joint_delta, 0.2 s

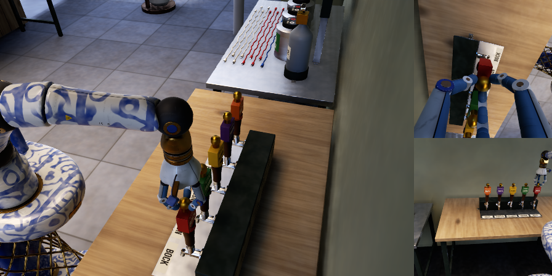R joints 21 42 44 69 -28 79 -143, 606 41 307, 0 0 -100, -96 27 0, 26, tips 0 -20 147, 19 11 146, -19 10 147. Torso joints 570. Base. Camera 854 -404 941, -29 70 -66, 94 35 -4

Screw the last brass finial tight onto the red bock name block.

R518513540499472511310499t500501500i501500500m501500500 B500500500
